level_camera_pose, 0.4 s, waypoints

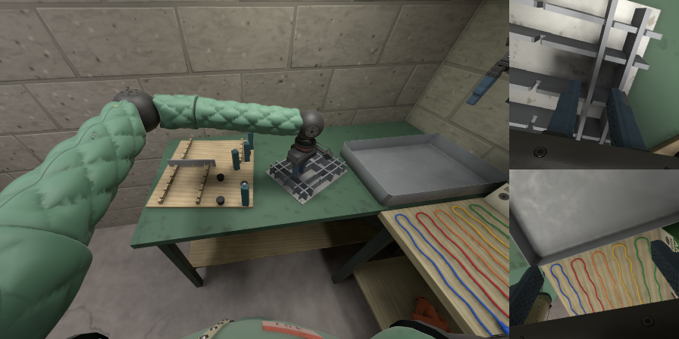R 690 206 502, 0 100 0, 100 0 3, 110. L 168 481 482, 0 100 0, -79 0 -61, 28. Base. Head -2 43. Camera 555, 0 69 72, 100 0 0
R672551375500600500600500503110 L542620371500600500421500439028 B500500500 E500500

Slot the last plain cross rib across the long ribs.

R672551376500600500600500503110 L530607373500600500428500431028
